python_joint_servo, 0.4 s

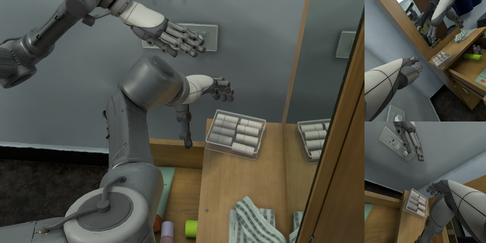R joints 98 12 -88 99 49 -56 56, 552 278 752, 27 -6 -96, 44 89 7, 104, tips 8 -21 127, 25 124 128, 7 124 129, -11 124 125. L joints -11 42 39 138 67 -86 -1, 428 499 726, 24 -6 -97, -94 24 -24, 40, tips 30 -105 101, 29 -155 105, 5 -166 110, -19 -156 105. Torso joints 452. Camera 594 -451 1547, -8 67 -74, 99 10 -2
right.servo_j([1.711, 0.216, -1.540, 1.723, 0.855, -0.986, 0.981])
right.gripper.move(0.104)
right.move_thumb(0.008, -0.021, 0.127)
right.move_index(0.025, 0.124, 0.128)
right.move_middle(0.007, 0.124, 0.129)
right.move_ring(-0.011, 0.124, 0.125)
left.servo_j([-0.184, 0.730, 0.682, 2.404, 1.167, -1.495, -0.026])
left.gripper.move(0.040)
left.move_thumb(0.030, -0.105, 0.101)
left.move_index(0.029, -0.155, 0.105)
left.move_middle(0.005, -0.166, 0.110)
left.move_ring(-0.019, -0.156, 0.105)
torso.move(0.452)

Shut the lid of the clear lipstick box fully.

right.servo_j([1.710, 0.323, -1.495, 1.905, 0.858, -1.111, 1.160])
right.gripper.move(0.103)
right.move_thumb(0.007, -0.021, 0.127)
right.move_middle(0.007, 0.124, 0.128)
right.move_ring(-0.011, 0.123, 0.126)
left.servo_j([-0.184, 0.729, 0.680, 2.402, 1.165, -1.494, -0.029])
left.move_index(0.029, -0.154, 0.104)
